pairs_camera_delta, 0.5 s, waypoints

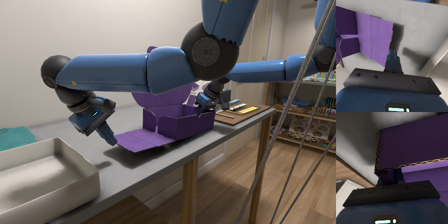R 124 34 907, -39 80 45, -67 9 -74, 13. L -161 79 587, 33 73 59, -59 65 -48, 0. Base. Camera 311, 0 -96 -28

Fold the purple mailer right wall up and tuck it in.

R: position x=+0 y=+0 z=+0 rotation rx=+0.2 ry=-0.1 rz=+0.3 grip=-13 | L: position x=-7 y=+38 z=+0 rotation rx=+6.1 ry=+1.6 rz=-5.3 | base forward=+0 left=+0 turn_left=+0.0
